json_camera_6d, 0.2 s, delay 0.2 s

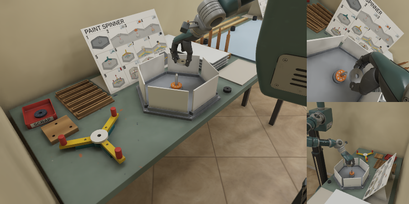R 112 -164 847, 4 81 59, -65 -42 63, 37, tips 15 18 124, 25 68 125, 6 71 125, -10 43 56, -22 42 51. Base. Camera 529, -5 -80 -60
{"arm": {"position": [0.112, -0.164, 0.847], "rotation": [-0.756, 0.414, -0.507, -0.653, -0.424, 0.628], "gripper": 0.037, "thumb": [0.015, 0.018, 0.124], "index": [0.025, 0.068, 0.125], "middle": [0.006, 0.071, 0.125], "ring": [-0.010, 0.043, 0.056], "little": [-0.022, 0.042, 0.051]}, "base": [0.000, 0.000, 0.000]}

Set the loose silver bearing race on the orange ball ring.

{"arm": {"position": [0.090, -0.132, 0.870], "rotation": [-0.724, 0.433, -0.537, -0.689, -0.408, 0.599], "gripper": 0.022, "thumb": [0.017, 0.041, 0.119], "index": [0.023, 0.058, 0.122], "middle": [0.006, 0.059, 0.121], "ring": [-0.010, 0.043, 0.056], "little": [-0.021, 0.042, 0.051]}, "base": [0.000, 0.000, 0.000]}
